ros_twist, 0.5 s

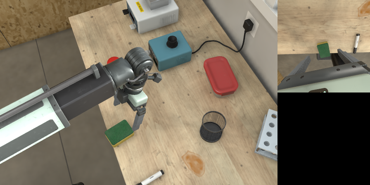R 162 -569 126, -7 28 -96, -97 -24 0, 110. Camera -337 -502 1077, 51 -12 -85, -35 -94 -7

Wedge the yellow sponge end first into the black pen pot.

twist: {linear: {x: 0.000, y: -0.002, z: -0.098}, angular: {x: 0.02, y: 0.01, z: 0.00}}
gripper: {position: 0.110}
